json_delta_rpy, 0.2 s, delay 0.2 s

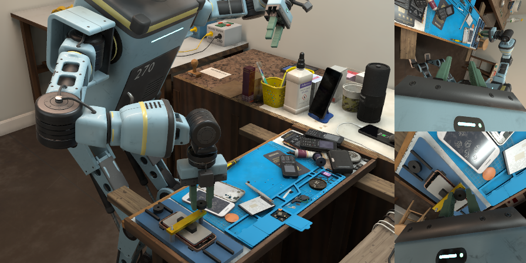R 482 -340 838, 0 0 -100, 71 71 -1, 27. L 412 225 1089, 9 -72 -69, -14 -70 70, 41. Base. Camera 945 -1145 1535, -45 76 -47, 86 51 0

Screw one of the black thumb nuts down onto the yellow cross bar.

{"right": {"position": {"x": 0.5, "y": -0.1, "z": -1.0}, "grip": 0.23}}
